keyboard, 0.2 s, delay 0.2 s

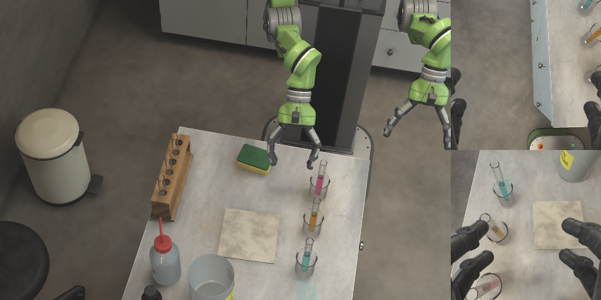R 168 1446 1041, -8 75 -66, -99 2 14, 74, tips 18 -45 147, 18 44 147, -18 44 147, -18 -44 147. L 480 1407 1089, -14 85 -50, -96 0 26, 126, tips 18 74 147, 18 -74 147, -18 -74 147, -18 74 147. Camera 1673, 0 80 60, 100 0 0

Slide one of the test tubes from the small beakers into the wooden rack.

R> d8 f1 s46 k3 q1 j1
